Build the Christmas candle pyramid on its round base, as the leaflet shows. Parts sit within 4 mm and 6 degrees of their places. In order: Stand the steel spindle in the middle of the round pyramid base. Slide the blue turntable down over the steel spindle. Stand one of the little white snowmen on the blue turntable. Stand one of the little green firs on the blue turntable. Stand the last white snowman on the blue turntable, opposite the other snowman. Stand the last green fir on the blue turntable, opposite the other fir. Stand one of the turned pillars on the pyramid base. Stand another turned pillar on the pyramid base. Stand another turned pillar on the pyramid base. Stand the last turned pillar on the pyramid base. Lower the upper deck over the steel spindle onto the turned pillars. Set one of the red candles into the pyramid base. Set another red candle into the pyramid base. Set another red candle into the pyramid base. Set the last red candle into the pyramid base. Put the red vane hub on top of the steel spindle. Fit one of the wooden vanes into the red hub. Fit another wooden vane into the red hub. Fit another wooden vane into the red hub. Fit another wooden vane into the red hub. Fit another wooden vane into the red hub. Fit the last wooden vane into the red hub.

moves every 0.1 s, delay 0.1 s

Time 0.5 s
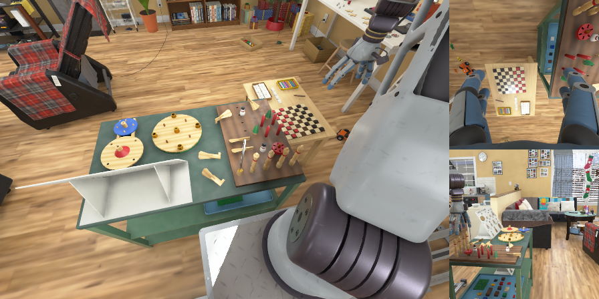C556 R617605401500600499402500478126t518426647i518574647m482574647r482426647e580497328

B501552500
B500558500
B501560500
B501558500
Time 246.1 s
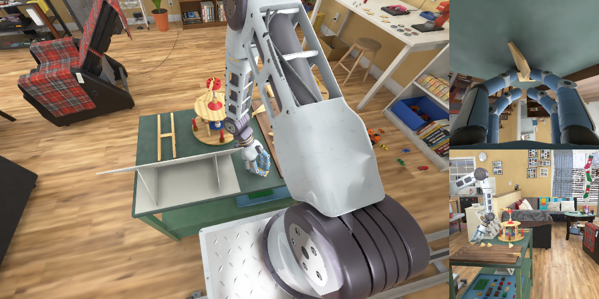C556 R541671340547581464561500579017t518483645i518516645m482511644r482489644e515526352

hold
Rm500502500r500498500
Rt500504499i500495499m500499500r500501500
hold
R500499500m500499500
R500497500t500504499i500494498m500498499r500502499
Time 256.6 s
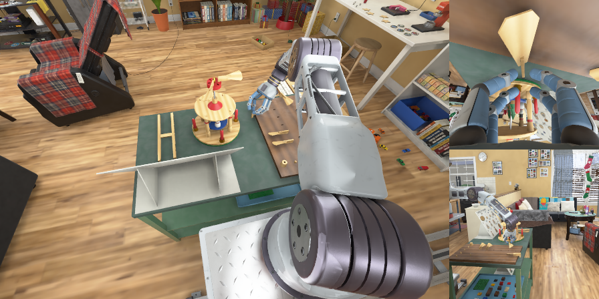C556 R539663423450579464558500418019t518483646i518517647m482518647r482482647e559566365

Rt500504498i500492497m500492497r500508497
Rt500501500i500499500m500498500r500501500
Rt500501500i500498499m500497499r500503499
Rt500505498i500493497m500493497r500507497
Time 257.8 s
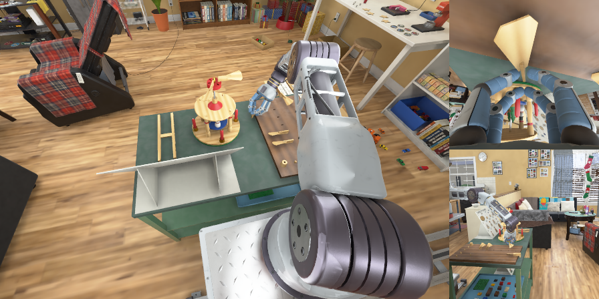C556 R539665423450579464558500418011t518486646i518513646m482507647r482493647e559567365

Rt500499500i500499500m500497499r500503499
Rt500506498i500490496m500489495r500511495
Rt500511495i500483492m500480490r500519490
Rt500513495i500482491m500478489r500521489
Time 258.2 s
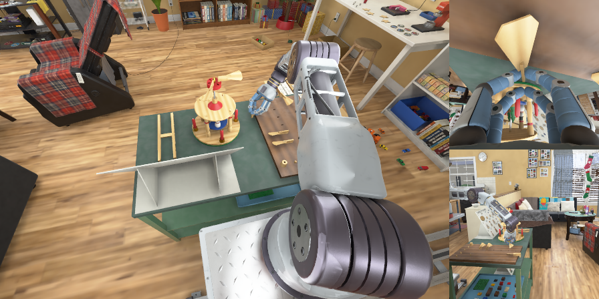C556 R539665423450579464558500418002t518489646i518508646m482506647r482494647e559567365

Rm500479489
hold
hold
R500499500
R500497500
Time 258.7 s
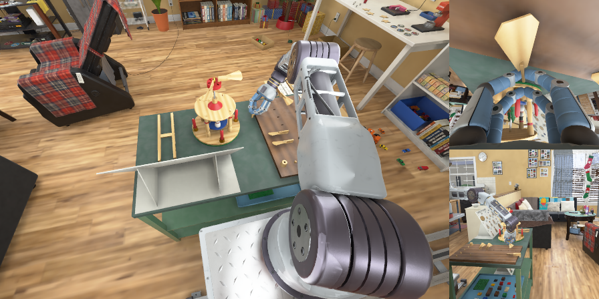C556 R539665423450579464558500418000t518491646i518507645m482505646r482495646e559567365

R500493500
R500488500
R500482500500499500500
R499476500501497500500
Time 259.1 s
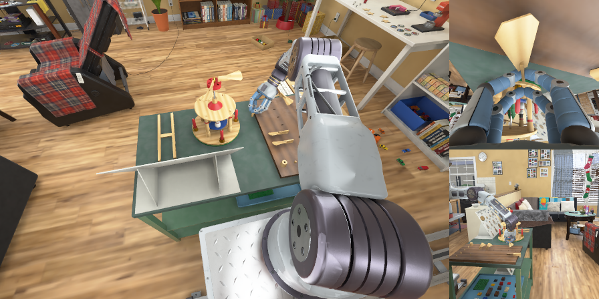C556 R539662423450579465558500418000t518491646i518507645m482505646r482495646e559564365

R495469501502492499500
R491462503504485498500
R486455505507475497500
R482450506508468496500
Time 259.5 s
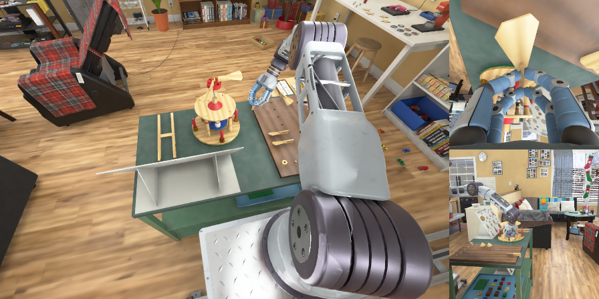C556 R538651423454580462565501424000t518491646i518507645m482505646r482495646e556555364

R479448506509463496500
R479448506509461496500
R479447506507460496500
R478448506506460497500
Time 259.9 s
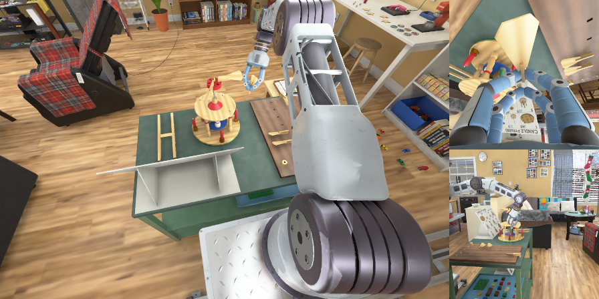C556 R530627426483588457596504472000t518491646i518507645m482505646r482495646e542544363

R477449505505460497500
R477451504504459496500
R473458501502459496500
R469464497501460496500
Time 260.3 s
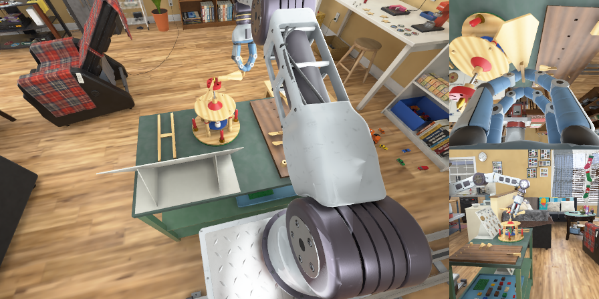C556 R522607428509592461597501525000t518491646i518507645m482505646r482495646e528536359

R464474491501460495500
R459483485501459494500
R457490477499459493500
R457495471498460493500
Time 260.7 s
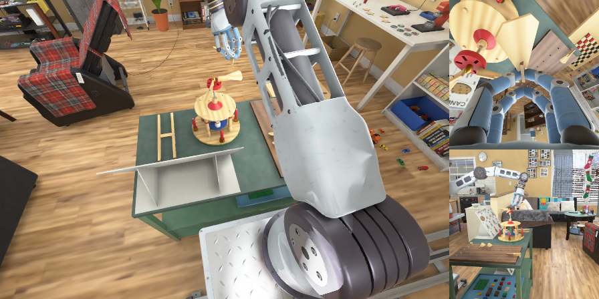C556 R506592426538590481558493581000t518491646i518507645m482505646r482495646e513522349

R461498464498461492500
R467499460498463491500
R474501462498467492500t500512494i500484492
R480505468498474494500
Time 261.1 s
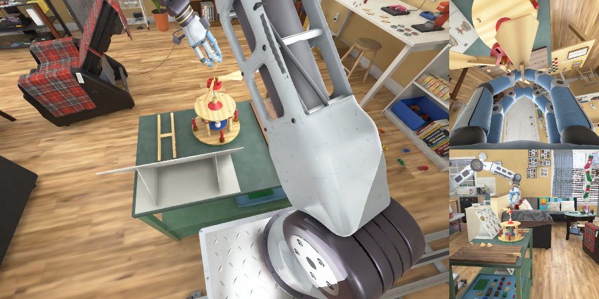C556 R491591414552585502508492599000t518491646i518507645m482505646r482495646e501504332

R487509478499483496500
R493511488499491497500
R498508495
R500505499
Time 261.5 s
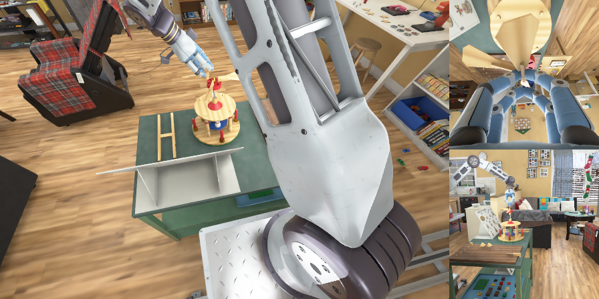C556 R484593402556581520473495596000t518491645i518507645m482505646r482495646e498498322

R500502500
hold
hold
hold
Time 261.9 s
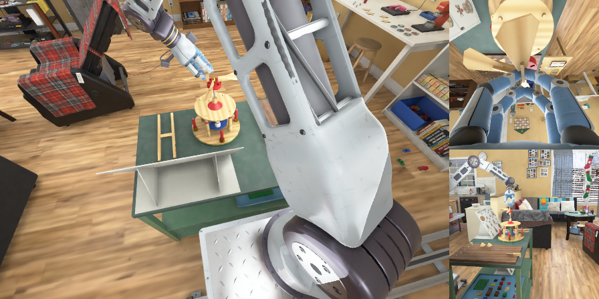C556 R484595401556580520472496596000t518491645i518507645m482505646r482495646e498498322

hold
R502502502499499501500
R503504503498498501500
R503506503497498501500
R502507502497498501500
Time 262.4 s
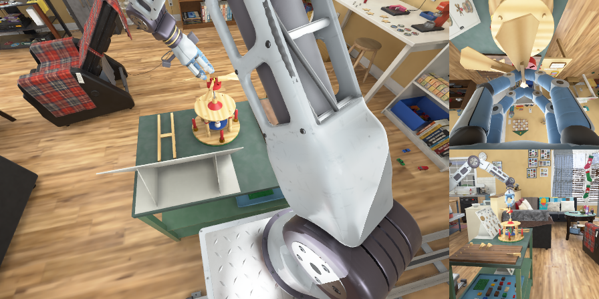C556 R484596402555581519470497595000t518491645i518507645m482505646r482495646e498498323

R501507501
R500505500
hold
hold
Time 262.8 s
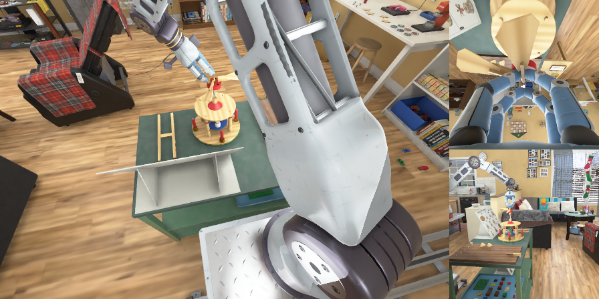C556 R485599403554582518469499595000t518491645i518507645m482505646r482495646e498499324

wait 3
R500502500
R500503500
hold
hold
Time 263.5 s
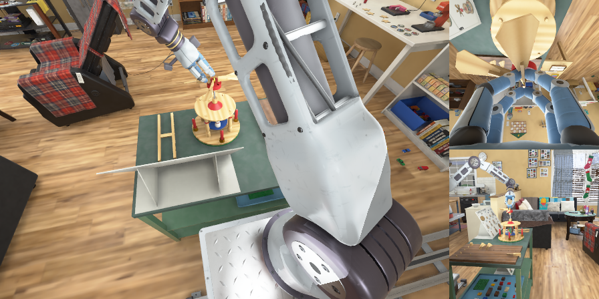C556 R485599403554582518469499595000t518491645i518507645m482505646r482495646e498500325

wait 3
R500504501
R500507501t500509496i500488495m500485493r500516493
R500505500t500503499i500496499m500495498r500506498
Rt500499500i500500499m500501500r500500499
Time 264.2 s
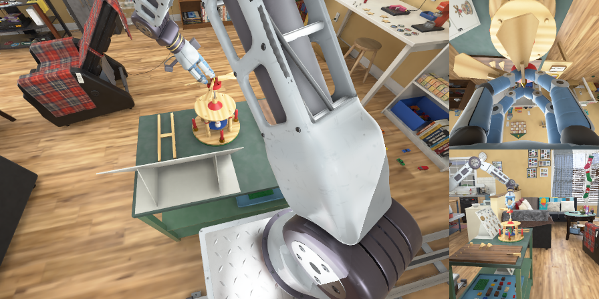C556 R485601403554582518469499595000t518491646i518507646m482505647r482494647e498500325

Ri500500499r500499500
Ri500501499
Rt500499500i500501500m500500499r500499500
Rt500497499i500503500m500502499r500498499
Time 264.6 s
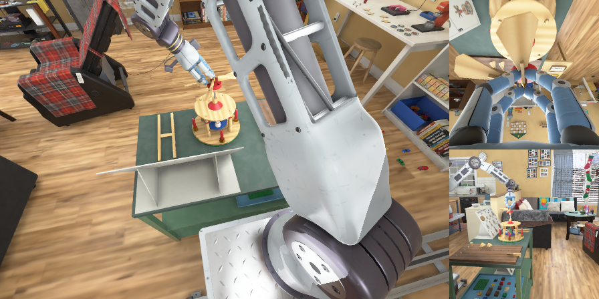C556 R485601403554582518469499595003t518489646i518509645m482507647r482492647e498500325

Rt500496499i500503500m500503499r500497499
Rt500497500m500504500r500497500
Rt500499501i500502501m500506501r500495500
Ri500502501
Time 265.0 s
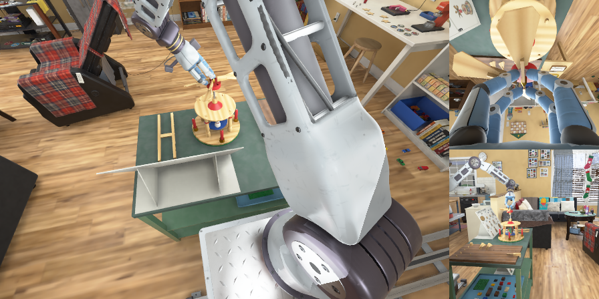C556 R485601403554582518469499595010t518486645i518512645m482510646r482490646e498500325

Ri500502501r500497500
hold
hold
R500494500
R500486500
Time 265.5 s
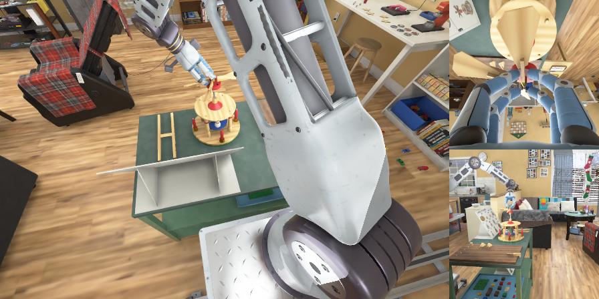C556 R485601403554582518469499595012t518486646i518513646m482514647r482486646e498500325

R500474500
R500467500
R500467500
R500474500
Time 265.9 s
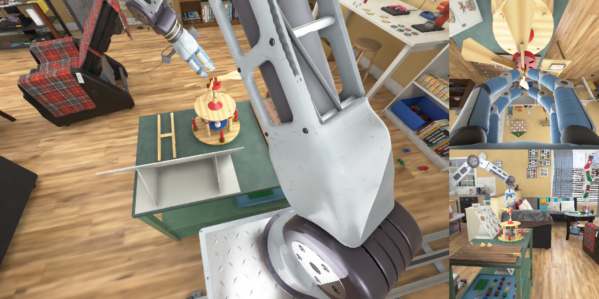C556 R485591403554582518469499595012t518486646i518514646m482514647r482486646e500497322

R500485500
hold
hold
hold
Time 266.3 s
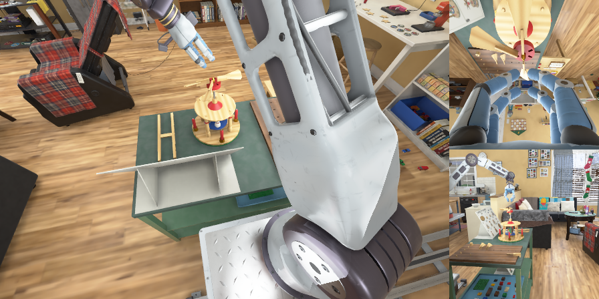C556 R485584403554582518469499595012t518486646i518514646m482514647r482486646e501494320

B500499500
B500494500
B499485500
B499475500
B500465500
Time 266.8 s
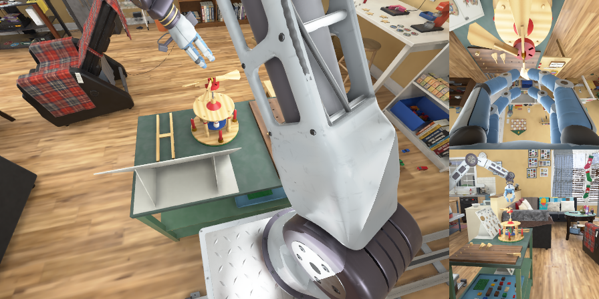C556 R485584403554582518469499595012t518486646i518514646m482514647r482486646e501494320

B500455499
B499448499
B499442500
B500438500
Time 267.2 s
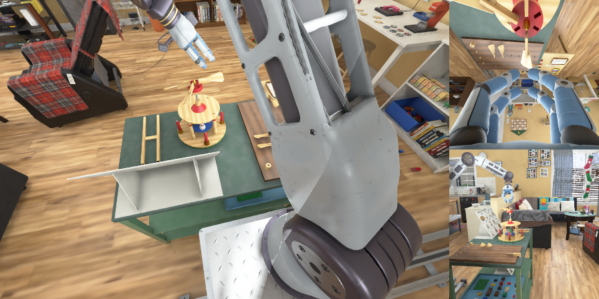C556 R485584403554582518469499595012t518486646i518514646m482514647r482486646e501494320

B500434499
B499433499
B499433500
B500436500
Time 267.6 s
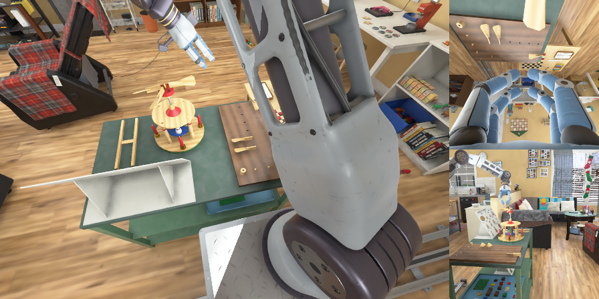C556 R485584403554582518469499595012t518486646i518514646m482514647r482486646e501494320

B500440500
R500500500 B499445499
B499451499
B500459500
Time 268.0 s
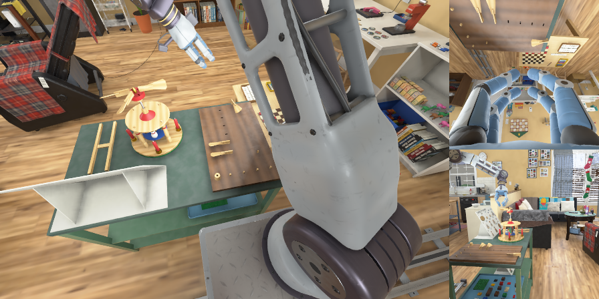C556 R485584403554582518469499595012t518486646i518514646m482514647r482486646e501494320

B500468500
B500478500
B500489500
hold
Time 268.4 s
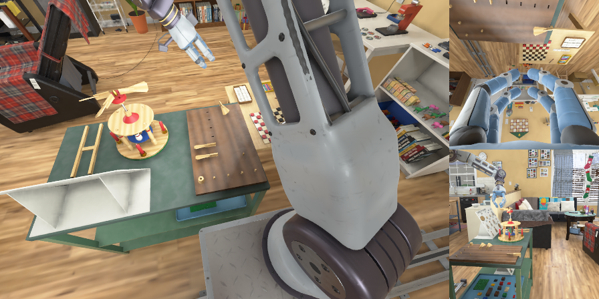C556 R485584403554582518469499595012t518486646i518514646m482514647r482486646e501494320

hold
hold
hold
hold
